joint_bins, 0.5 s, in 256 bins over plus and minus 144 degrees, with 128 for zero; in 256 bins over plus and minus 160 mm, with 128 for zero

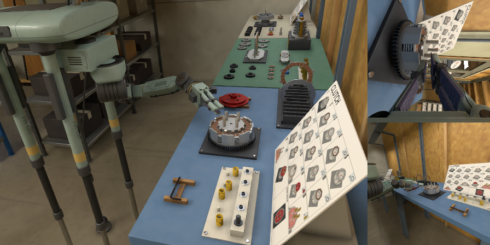R joints -118 63 92 137 61 38 -43, 621 62 97, 70 -70 -14, 10 -10 99, 8. Torso joints 618. Base. Camera 834 -919 605, -29 82 -49, 95 29 -8

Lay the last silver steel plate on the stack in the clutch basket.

128 128 127 128 127 128 128 19 128 128 128 128
